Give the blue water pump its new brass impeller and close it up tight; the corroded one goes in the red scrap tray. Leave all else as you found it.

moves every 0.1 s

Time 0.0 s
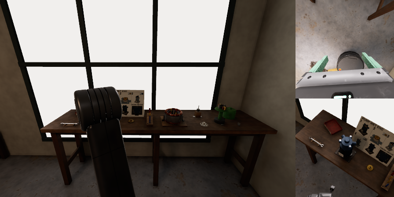C518 R430608403500600500594500533110e465525321

R501499499500500500460
R504493499500500500460
R509483500500500500460
R517470500
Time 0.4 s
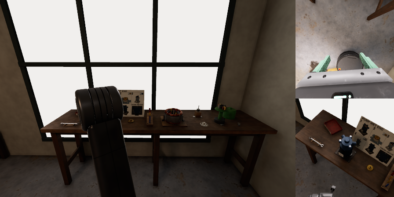C518 R432603403500600500594500533084e467524320

R525460500500500500460
R533456501500500500460
R539457502500500500471
R544462502
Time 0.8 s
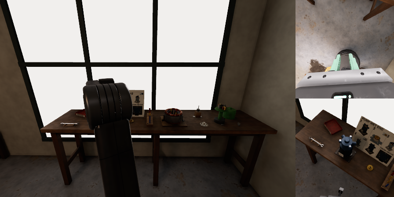C518 R447585404500600500594500533026e473521316

R549468502
R553476503
R556483503
R556490503
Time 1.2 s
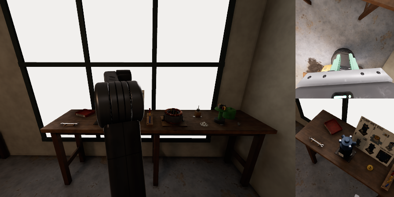C518 R470575406500600500594500533026e481520314

R554495503
R545498502
R532499501
R518499500
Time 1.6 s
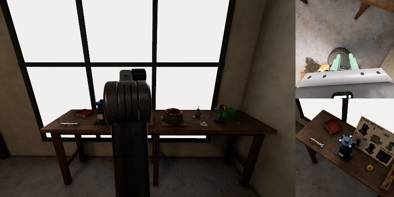C518 R487575407500600500594500533026e486519314

R507500499
R501500499
hold
hold
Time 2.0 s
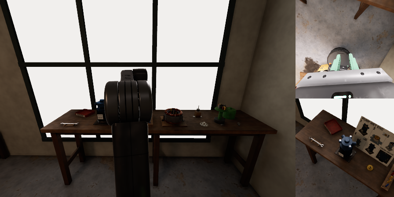C518 R488575407500600500594500533026e486519314

hold
hold
R500499498
hold
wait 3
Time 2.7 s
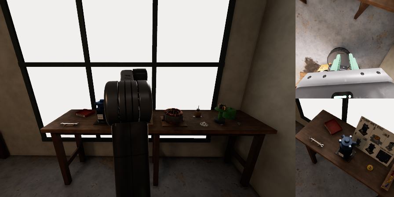C518 R488575406500600500594500533026e486519314

B502503499
B506507498
B511512497
B515516496
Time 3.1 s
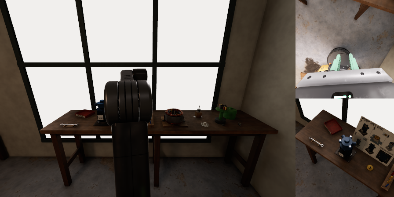C518 R490581410500600500594500533026e489526317

B519520495
B523524494
B527529493
B530533492
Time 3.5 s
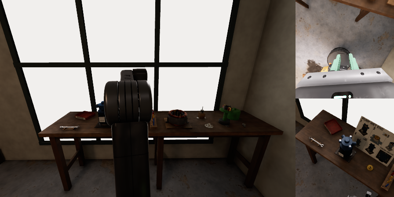C518 R489578410500600500594500533026e489523316

B533536491
B537539490
B540542490
B542545489
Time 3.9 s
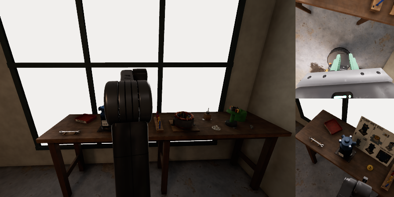C518 R490579413500600500595500533026e490524319

B544547488
B546549487
B548551487
B549552487
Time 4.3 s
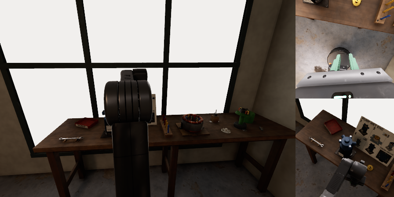C517 R487577412500600500595500532026e489522317

B550553487
B552555487
B559561487
B558560485
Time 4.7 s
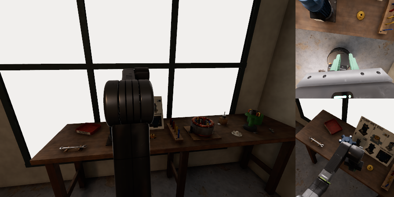C518 R487578408499600501595500532026e487523313

B551554487
B547550487
B544547487
B543545488
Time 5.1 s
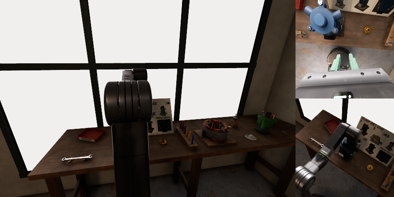C517 R488575410500600500595500533026e489520315

B541544489
B540543489
B538541489
B536538490
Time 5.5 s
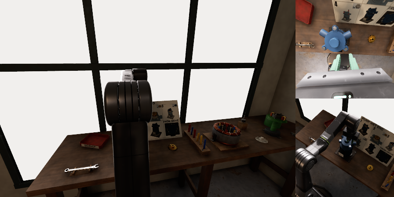C517 R489578411500600500594500533026e490522316

R501499499 B532534492
B529531493
B525527493
B522524494
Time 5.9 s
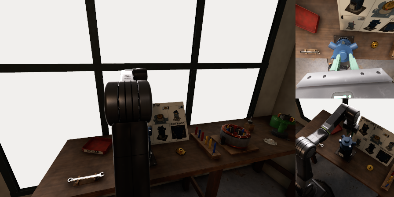C518 R490579411500600500594500533026e490524317

B518519495
B514515496
B509510497
B505506499
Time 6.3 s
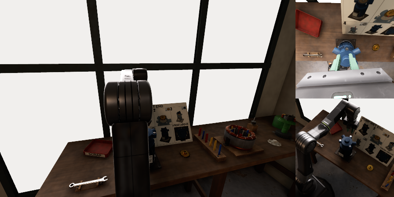C518 R491576409500600500594500533026e490521316

hold
hold
hold
R507502493500516500500
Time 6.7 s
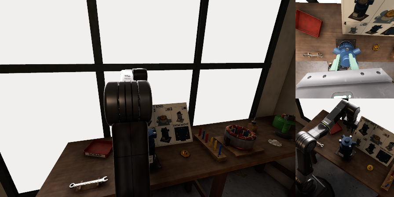C518 R491577409500600500595500530026e490521317

R514504487500532500500
R517503485500541500500
R515503486500544500500
R514504487500545500500
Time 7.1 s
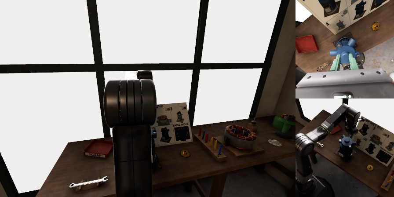C518 R498579403500600500595500469026e492519312

R513504488500545500500
R513504489500545500500
R513504489500545500500
R513505488500545500500
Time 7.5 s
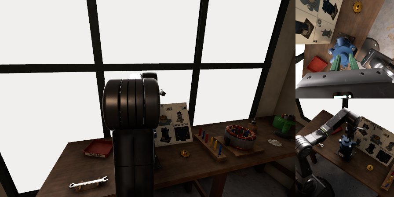C518 R503580399500600500561500421026e493518307

R513506488500545500500
R513508488500545499500
R513510488500544499500
R509514492500538500500
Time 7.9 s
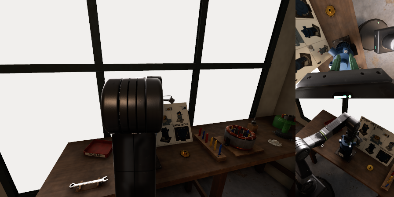C518 R509585394500600500492500400026e495518303

R505516495500530500500
R503511497500517500500
R501503498
hold
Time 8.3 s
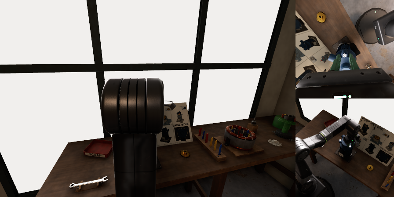C518 R510589393500600500471500404026e495518303

hold
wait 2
R500508500
R499514500501500499474
R499511500
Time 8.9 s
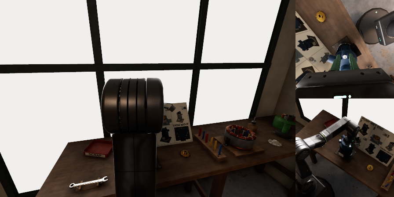C518 R510592393500600500471500404026e495518303

hold
hold
hold
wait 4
R500500499500478500500
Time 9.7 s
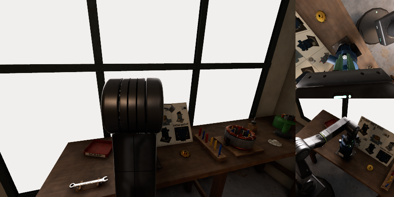C518 R510593393501600500475500403012e495518303

R500500499500455500500
R500500499500446500500
R500500500500446500500
R500500500500446500500
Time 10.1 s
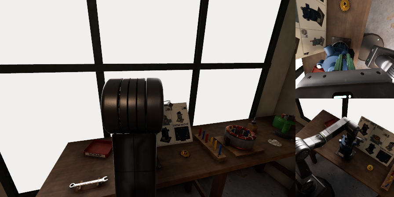C518 R510593393500600501543500410012e495518303

R500500500500446500500
R500500500500445500500
R500500500500445499500
R500500500500446499500
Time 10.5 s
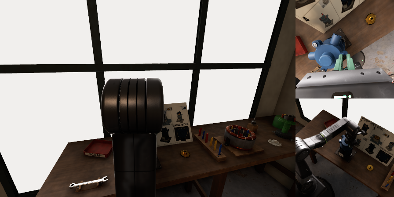C518 R510593393500600500595500469012e495518303

R500500500500446500500
R500500500500445500500
R500500500500445500500
R500500500500446499500
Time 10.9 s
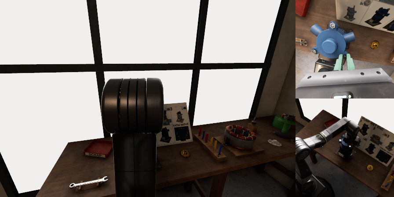C518 R510593393500600500587500549012e495518303

R500500500500446499500
R500500500500446500500
R500500500500446500500
R500500500500445500500
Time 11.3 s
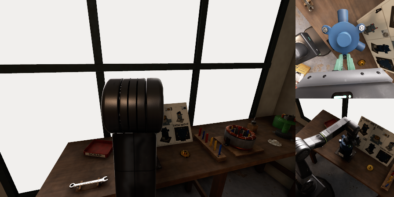C518 R510592393500600500515500599012e495518303

R500500500500445500500
R500500500500446500500
R499500500500446500500
R500500499501445500500
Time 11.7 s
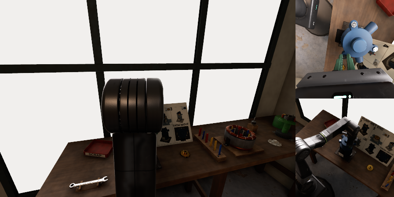C518 R510592393500600500438500578012e495518304

R500500499501449500510
R500500499500468500509
hold
hold
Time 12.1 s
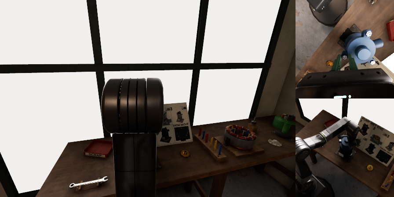C518 R510593393500600500413500549022e495518303

R500499499500504500500
R500499500500524500500
R500499500500546500500
R499500499500557500500
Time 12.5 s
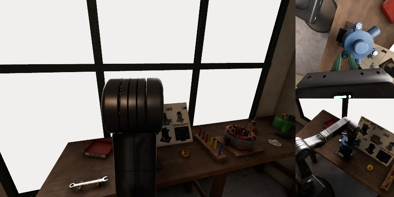C518 R510592393500600500444500583021e495518303

R499500499501558500500
R500499499501558500500
R500499499500558500500
R500499500500558500500
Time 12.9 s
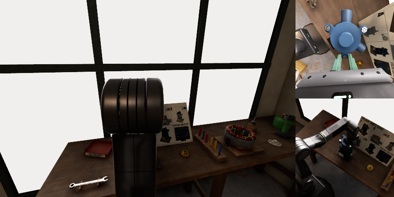C518 R510592393500600500527499596021e495518303

R500500500500558500500
R500500499500558501500
R500500499500558501500
R500499499500558500500
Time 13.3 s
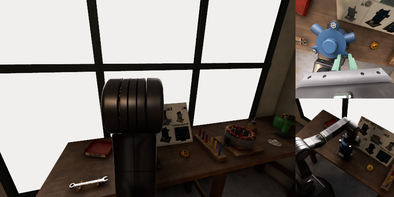C518 R510592393500600500591500541021e495518303

R500499500500559500500
R500500500500559500500
R500500499500558500500
R500500499500558500500
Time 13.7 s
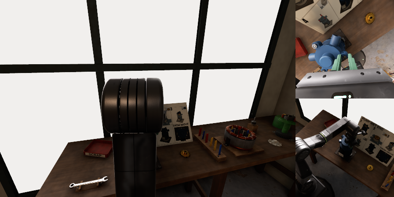C518 R510592393501600500590500456021e495518303

R500499499501558501500
R500499499501558501500
R500499499500558500500
R499500500500558500500
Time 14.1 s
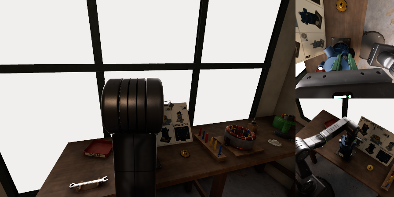C518 R510592393500600500524500403021e495518303

R499500500500558500500
R500500499500558500500
R500500499500558500500
R500499499501558500500
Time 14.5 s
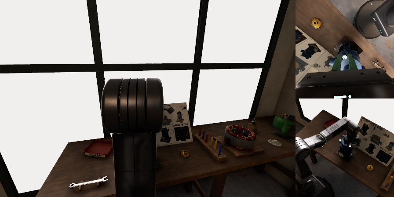C518 R510593393500600500451500413021e495518303

R500499499501554500479
R500499499500534500500
R500500500500513500500
hold
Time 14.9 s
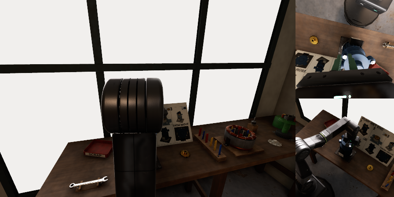C518 R510592393500600500414500450015e495518303

hold
hold
hold
hold
R500499499500475500500
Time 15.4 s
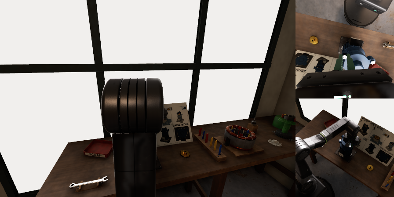C518 R510592393500600500416500446012e495518303

R500499499500451500500
R500499499500443500500
R500499499500442500500
R500499499500442500500
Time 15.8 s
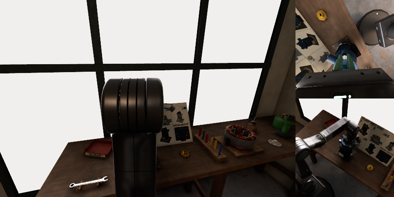C518 R510592393500600500486500401012e495518303

R500499499500442500500
R500499500500442500500
R500499500500442500500
R500499500500442500500
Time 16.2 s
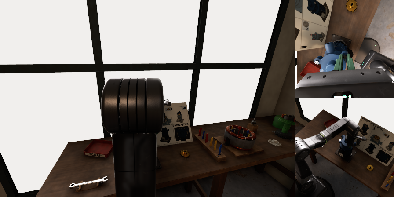C518 R510592393500600500567500425012e495518303

R500499500500442500500
R500499500500442500500
R500499500500442500500
R500499500500441500500
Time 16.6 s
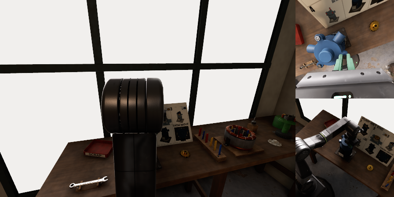C518 R510592393500600500600500503012e495518303

R500499500501441500500
R500499500501442500500
R500499500500442499500
R500499500500442499500
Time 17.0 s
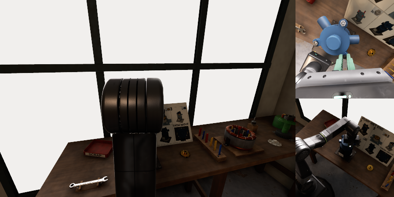C518 R510592393500600500562500579012e495518303

R500499500500442500500
R500499500500442500500
R499499500500442500500
R499499500500442500500
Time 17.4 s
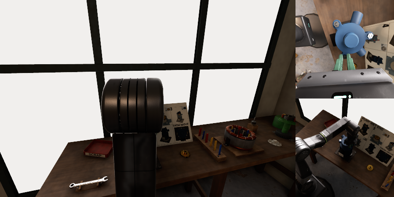C518 R510592393500600500480500598012e495518303

R499499500500442500500
R500499499500442500500
R500499499500446500510
R500499499500466500509
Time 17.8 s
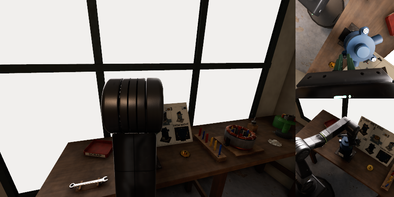C518 R510592393500600500415500553012e495518303

R500499499500487500500
hold
R499500499500504500500
R499500500501525500500
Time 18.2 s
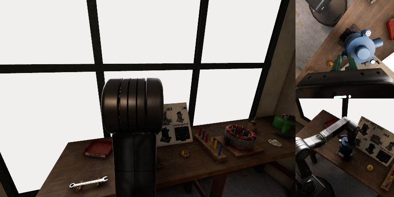C518 R510592393500600500416500555021e495518303

R500500500501546500500
R500499499500556500500
R500499499500558501500
R500500499500558501500
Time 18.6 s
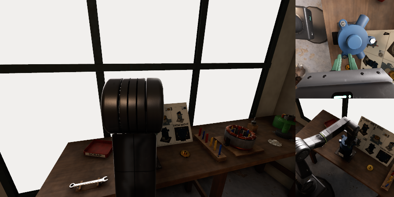C518 R510592393500600501484499599021e495518303

R500500499500558500500
R500500499500559500500
R500499500500559500500
R500499500500558500500
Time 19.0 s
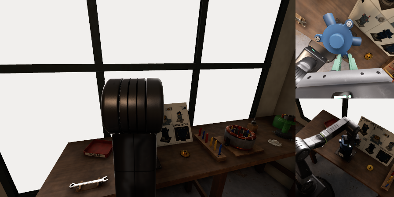C518 R510592393500600500566500575021e495518303

R500500499500558500500
R500500499500558500500
R500499499500558500500
R500499499500558500500
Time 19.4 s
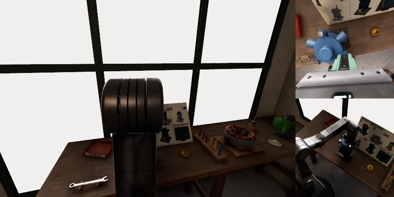C518 R510592393501600500600499498021e495518303

R500499499501558501500
R500500500501558501500
R500500500500558500500
R499500500500558500500
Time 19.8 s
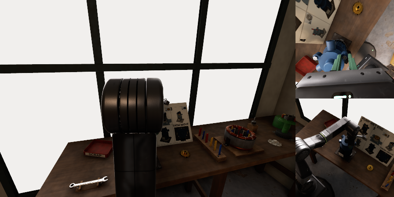C518 R510592393500600500563500423021e495518303

R499499499500558500500
R500499499500558500500
R500500499501558500500
R500500499501558500500
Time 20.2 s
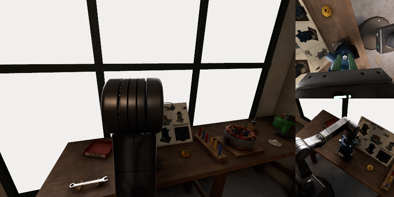C518 R510592393501600500492500400021e495518303

R500499499500558501500
R500499500500559501500
R500500500500555500479
R500500499500534500500
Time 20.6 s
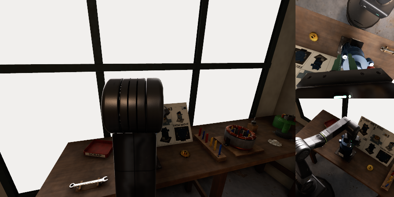C518 R510592393500600500416500446021e495518303

hold
hold
hold
hold
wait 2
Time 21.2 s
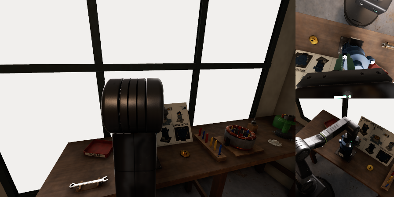C518 R510592393500600500414500449012e495518303

R500499500501476499500
R500499500501452499500
R500499500500443500500
R500499500500442500500
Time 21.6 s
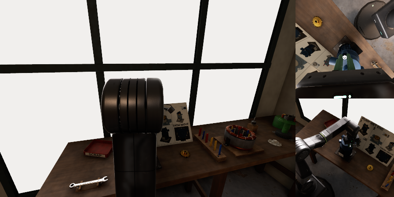C518 R510592393500600500465500406012e495518303

R500499500500442500500
R500499500500442500500
R500499500500442500500
R500499500500442500500
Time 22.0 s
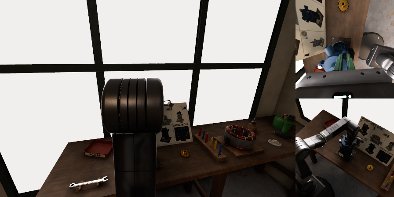C518 R510592393500600500549500413012e495518303

R500499500500442500500
R500499500501442500500
R500499500501442500500
R500499499500442499500
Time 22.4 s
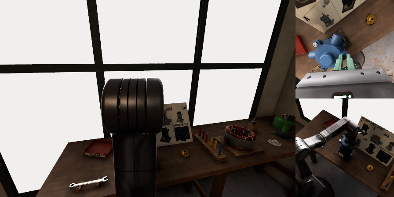C518 R510592393500600500598500481012e495518303

R500499499500442499500
R500499499500442500500
R500499500500442500500
R500499500500441499500
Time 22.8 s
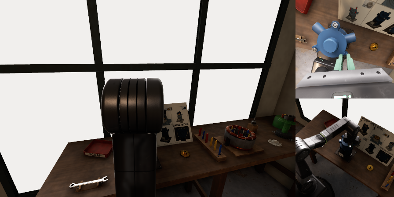C518 R510592393500600500578500563012e495518303

R500499500500441499500
R500499500500442500500
R500499500500442500500
R500499500500442500500
